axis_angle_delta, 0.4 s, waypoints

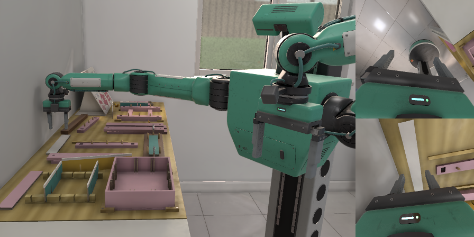R 515 -837 88, 0 0 -100, -83 55 1, 57. L 433 251 275, 0 0 -100, 0 -100 0, 110. Base. Camera 964 573 506, -61 -75 -25, -78 62 4

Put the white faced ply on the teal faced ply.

right position: 0.1 0.0 -7.2; rotation: 0.54 -0.84 0.06 0.6
left position: 0.0 0.0 0.0; rotation: -0.71 -0.70 0.01 0.1
base: 0.0 0.0 0.0
